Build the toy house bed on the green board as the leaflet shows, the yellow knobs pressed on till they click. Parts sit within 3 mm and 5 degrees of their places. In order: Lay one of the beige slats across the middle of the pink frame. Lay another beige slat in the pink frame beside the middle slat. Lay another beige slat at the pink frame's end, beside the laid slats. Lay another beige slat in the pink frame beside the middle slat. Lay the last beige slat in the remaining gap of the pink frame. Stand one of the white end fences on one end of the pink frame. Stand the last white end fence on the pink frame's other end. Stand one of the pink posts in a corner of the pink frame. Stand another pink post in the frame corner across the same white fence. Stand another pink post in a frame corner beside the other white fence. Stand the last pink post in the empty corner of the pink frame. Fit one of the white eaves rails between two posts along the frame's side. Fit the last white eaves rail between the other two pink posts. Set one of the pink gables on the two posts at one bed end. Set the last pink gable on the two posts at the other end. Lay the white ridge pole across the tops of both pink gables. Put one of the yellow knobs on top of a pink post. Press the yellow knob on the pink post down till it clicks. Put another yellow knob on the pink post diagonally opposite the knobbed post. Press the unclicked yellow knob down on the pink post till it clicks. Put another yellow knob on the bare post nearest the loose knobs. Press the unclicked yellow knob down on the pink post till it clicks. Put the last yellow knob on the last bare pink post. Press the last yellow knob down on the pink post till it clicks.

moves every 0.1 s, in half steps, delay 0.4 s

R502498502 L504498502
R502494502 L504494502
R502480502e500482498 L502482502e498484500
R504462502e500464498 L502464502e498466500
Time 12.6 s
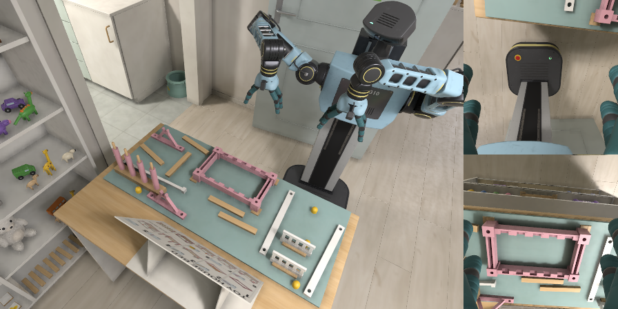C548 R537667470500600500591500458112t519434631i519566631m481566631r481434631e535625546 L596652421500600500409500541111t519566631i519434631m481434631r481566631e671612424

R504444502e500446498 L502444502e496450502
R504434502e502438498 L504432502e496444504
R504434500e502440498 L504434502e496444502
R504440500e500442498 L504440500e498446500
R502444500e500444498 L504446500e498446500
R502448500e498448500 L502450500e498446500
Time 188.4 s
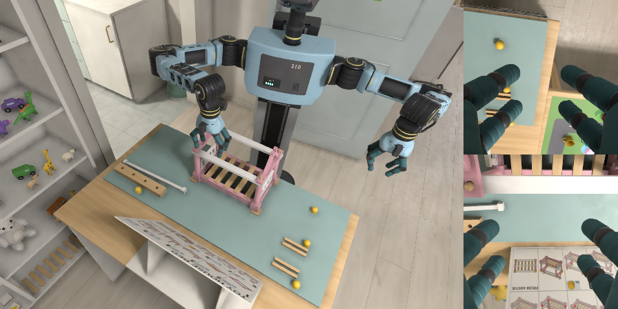C548 R483670411502600496587497451069t519457631i519543631m481543631r481457631e442630478 L621661389500600500592500460033t518525631i519475631m481475631r481525631e670634441

R354562556
R356562562500498504500
R357562568
R359560572
R363560578
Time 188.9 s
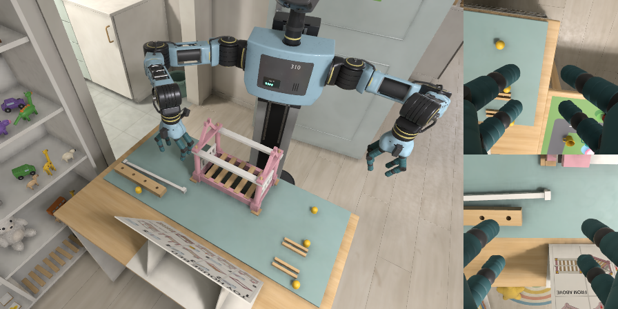C548 R452683419500600495588497452069t519457631i519543631m481543631r481457631e434636496 L621661389500600500592500460033t518525631i519475631m481475631r481525631e670634441

R363560582500498504500
R365564586
R370568590
R378580587
R389596581498500504500
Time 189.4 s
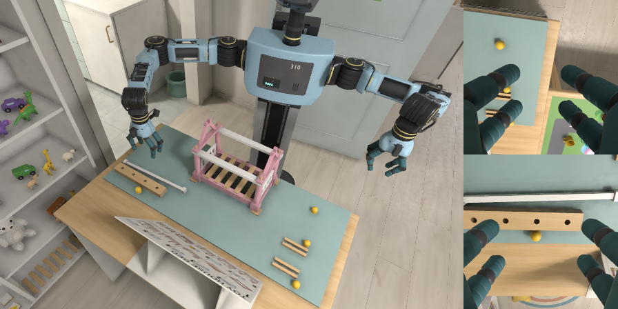C548 R422696433500600495589498454069t519457631i519543631m481543631r481457631e432639512 L621660389500600500592500460033t518525631i519475631m481475631r481525631e670634441

R415606564
R444604542
R471584523
hold
R500522504500500502500
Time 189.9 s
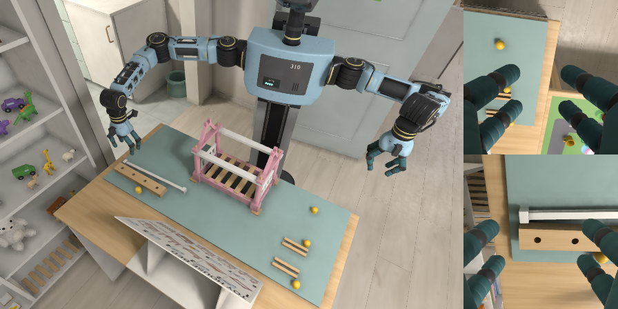C548 R396716450499600495589499454069t519457631i519543631m481543631r481457631e432640518 L621660389500600500592500460033t518525631i519475631m481475631r481525631e670634441

hold
hold
hold
hold
R502498500
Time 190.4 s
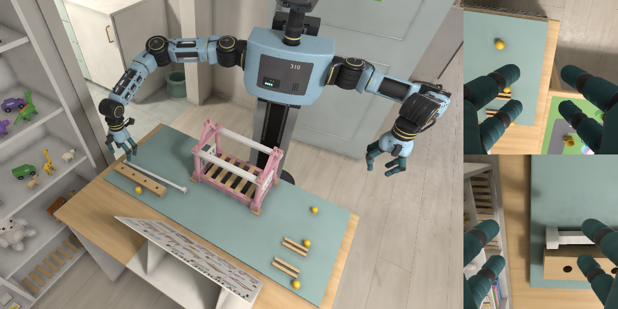C548 R394724452498600495589500454069t519457631i519543631m481543631r481457631e432643516 L621660389500600500592500460033t518525631i519475631m481475631r481525631e670634441

R502498498
R504498498
R504498498
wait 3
R481508515e498494492
R459518528e499502484
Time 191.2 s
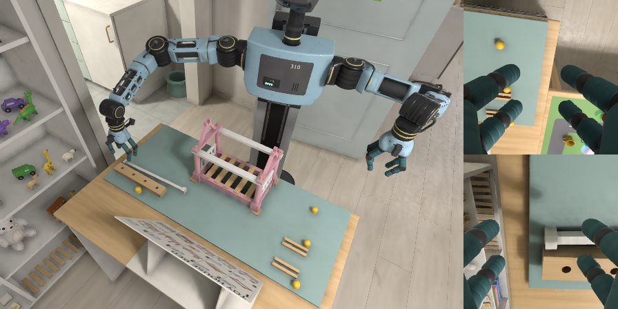C548 R394725452497600495589500454069t519457631i519543631m481543631r481457631e432643516 L621660389500600500592500460033t518525631i519475631m481475631r481525631e670634441

R441528536
R440532539
R455534530
R477532517
R492526508
R502520502
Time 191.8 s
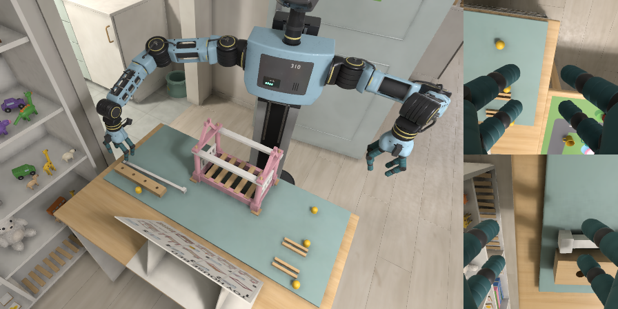C548 R386728456498600495589499454069t519457631i519543631m481543631r481457631e432644513 L621660389500600500592500460033t518525631i519475631m481475631r481525631e670634441

R516510495
R529504487
R541500480
R543498478
R533498485i500501500
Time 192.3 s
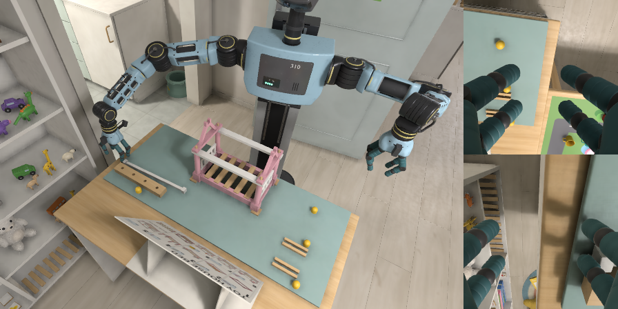C548 R383734458498600495589500454069t519457631i519543631m481543631r481457631e433646511 L621660389500600500592500460033t518525631i519475631m481475631r481525631e670634441

hold
hold
hold
hold
hold
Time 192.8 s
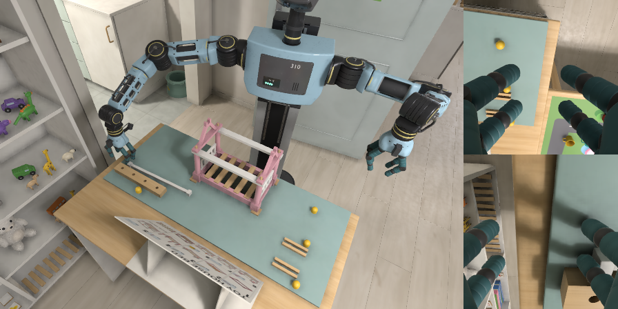C548 R390734454497600495589500454069t519457631i519543631m481542631r481457631e433645513 L621661389500600500592500460033t518525631i519475631m481475631r481525631e670634441

hold
hold
R502500504
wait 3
R502468502t500506500i500494500m500494500r500506500
R508438498500504500500t500512500i500488500m500488500r500512500
R529412483500518500500t500512500i500488500r500512500
R559406468500536498500t500512500i500488500m500488500r500512500
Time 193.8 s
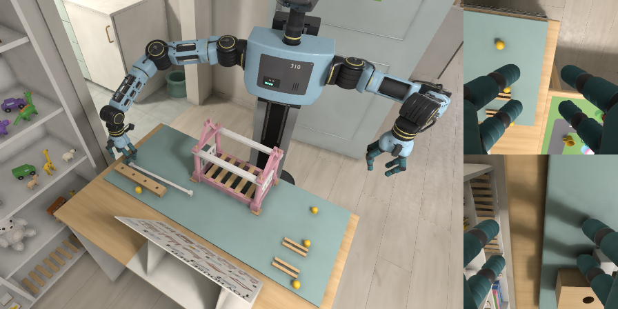C548 R391734454498600495589500454070t519457631i519543631m481542631r481457631e433645513 L621660389500600500592500460033t518525631i519475631m481475631r481525631e670634441

R590410448500556496500t500512500i500488500m500488500r500512500
R611418435500570494500t500511500i500488500m500488500r500512500
R625424427502580494500t500505499i500493499m500492499r500507499
R631428424502584494500t500515495i500477492m500476492r500523492
R633428422502586494500t500505499i500493498m500493498r500507498e496494452
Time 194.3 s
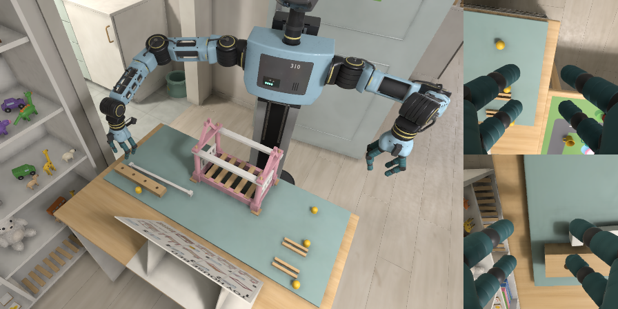C548 R398719450497600495580499440040t519473631i519529631m481528631r481472631e432641518 L621660389500600500592500460033t518525631i519475631m481475631r481525631e670634441

R635428422502586494500t500513496i500481493m500481493r500519493e497490440
R635426422502586494500t500494503i500508504m500509504r500492504
R635428422502586494500m500510503
R635428422502586496500m500512504
R633434424502584496500
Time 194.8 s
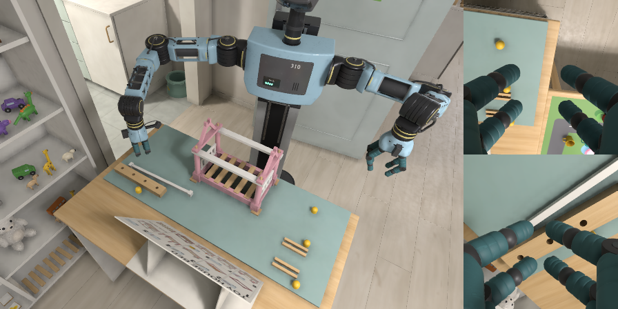C548 R427703433498600497528498404004t519489628i519509627m481508627r481492627e432639512 L621660389500600500592500460033t518525631i519475631m481475631r481525631e670634441

R623456431502576496500t500499500
R606492442500566498500i500501500
R572546461500546498500r500499500e519508439
R541596478500528498500
R516632493
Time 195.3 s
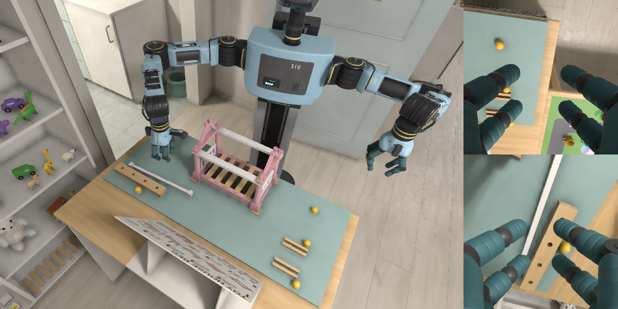C548 R451691419499600500475499403022t519481631i519519631m481519631r481481631e435638494 L621661389500600500592500460033t518525631i519475631m481475631r481525631e670634441

R504648500
R498638504
R498616504
R498576504
hold
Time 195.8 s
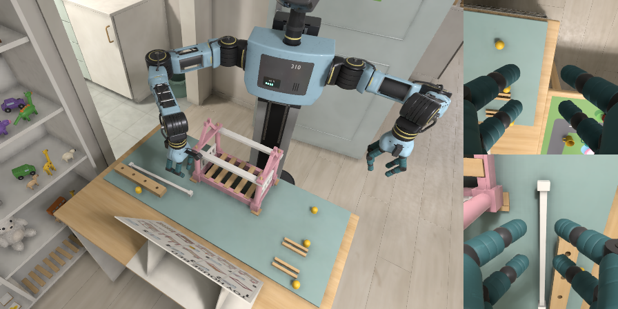C548 R461709414500600501455501411023t519481631i519520631m481519631r481481631e438643485 L621661389500600500592500460033t518525631i519475631m481475631r481525631e670634441

hold
hold
hold
hold
hold
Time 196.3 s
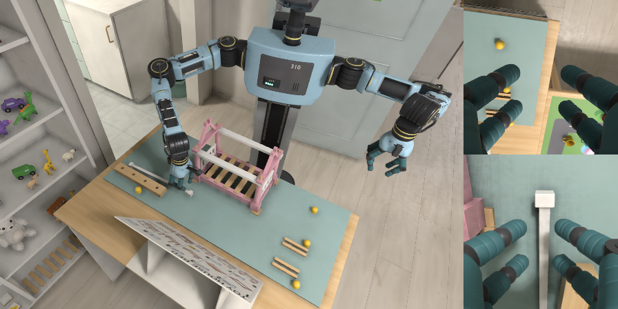C548 R461724414500600500455500411023t519481631i519520631m481519631r481480631e439648484 L621661389500600500592500460033t518525631i519475631m481475631r481525631e670634441

hold
hold
R498500504
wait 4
R492510502
R484522505
